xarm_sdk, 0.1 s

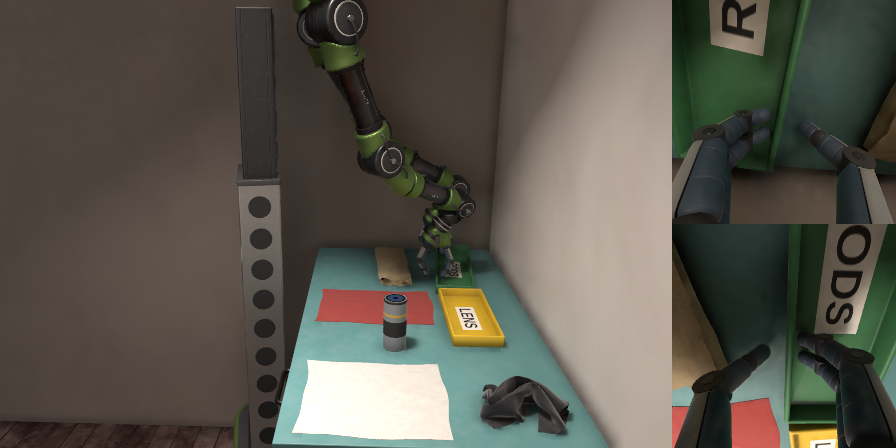R 425 -34 827, 2 0 -100, 98 -19 2, 30, tips 0 -24 146, 12 23 147, -12 23 147. L 492 175 828, 1 0 -100, -98 19 -1, 30, tips 0 24 146, 12 -23 146, -12 -23 147. Base. Camera -125 -1668 1491, 14 95 -28, 99 -14 -1
right.set_servo_cartesian([424.7, -33.6, 827.5, 179.0, -0.3, 78.8])
right.set_gripper_position(199)
right.move_thumb(0.0, -23.9, 145.6)
right.move_index(11.5, 22.9, 147.1)
right.move_middle(-11.5, 22.6, 147.2)
left.set_servo_cartesian([491.7, 175.1, 828.1, -179.1, 0.0, -101.2])
left.set_gripper_position(200)
left.move_thumb(0.0, 24.0, 145.7)
left.move_index(11.5, -22.8, 146.3)
left.move_middle(-11.5, -22.8, 146.7)
base.move(0.0, 0.0, 0.0)

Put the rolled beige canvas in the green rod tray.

right.set_servo_cartesian([417.1, -31.9, 827.8, 179.0, -0.3, 78.8])
right.set_gripper_position(201)
right.move_thumb(0.0, -24.4, 145.6)
right.move_index(11.5, 23.0, 147.1)
right.move_middle(-11.5, 22.7, 147.1)
left.set_servo_cartesian([479.1, 177.7, 828.1, -179.1, 0.0, -101.2])
left.set_gripper_position(202)
left.move_thumb(0.0, 24.5, 145.6)
left.move_index(11.5, -22.9, 146.2)
left.move_middle(-11.5, -22.9, 146.7)
base.move(-0.1, 0.0, 0.0)
